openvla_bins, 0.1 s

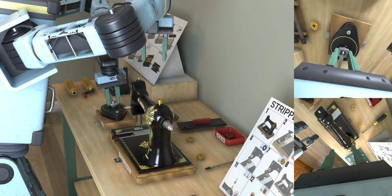R 21 -125 1309, 0 94 35, 99 4 -11, 50. L -133 11 1715, 6 89 46, -93 21 -29, 28. Base. Camera 696, 0 -94 -35

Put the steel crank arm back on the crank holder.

128 128 128 128 128 128 117 127 128 128 128 128 128 0 128 128 128
